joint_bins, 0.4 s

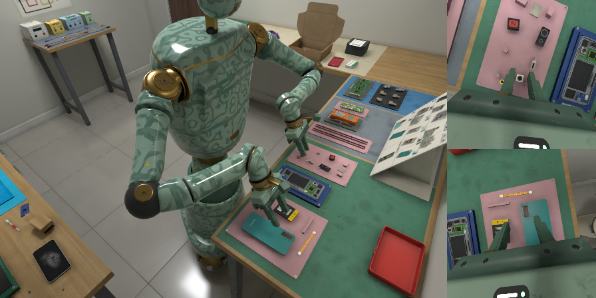R joints 64 54 -77 126 67 -95 -81, 472 -211 79, 50 2 -87, 4 -100 0, 50. L joints 59 41 -86 131 66 -116 -49, 394 145 33, 45 5 -89, 10 -99 0, 26. Torso joints 324. Base. Camera 629 -642 752, -48 57 -67, 79 61 -4

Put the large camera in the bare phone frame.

128 128 128 128 128 128 128 117 123 127 125 122 117 136 123 60 128 128 128 128
